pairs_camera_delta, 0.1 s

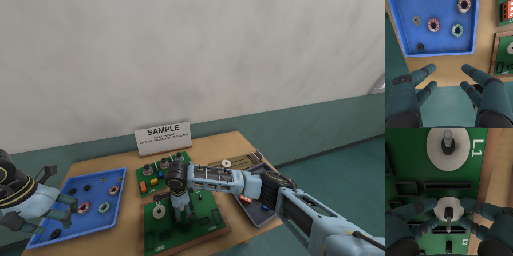R -49 328 539, 0 81 58, -29 -56 78, 32, tips 19 -24 109, 19 24 109, -19 25 109, -19 -24 109. L -372 252 354, 0 81 58, 98 -11 15, 44, tips 19 30 131, 19 -30 131, -19 -30 131, -19 31 131. Base. Camera 588, 0 -81 -58

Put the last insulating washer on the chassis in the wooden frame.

R: position x=+0 y=-7 z=-5 grip=+1 thumb thumb_x=+0 thumb_y=+0 thumb_z=+0 index index_x=+0 index_y=+0 index_z=+0 middle middle_x=+0 middle_y=+0 middle_z=+0 ring ring_x=+0 ring_y=+0 ring_z=+0 | L: position x=+0 y=+0 z=+0 rotation rx=+0.1 ry=+0.0 rz=+0.1 grip=+1 thumb thumb_x=+0 thumb_y=+0 thumb_z=+0 index index_x=+0 index_y=+1 index_z=+0 middle middle_x=+0 middle_y=+1 middle_z=+0 ring ring_x=+0 ring_y=+0 ring_z=+0 | base forward=+0 left=+0 turn_left=+0.0
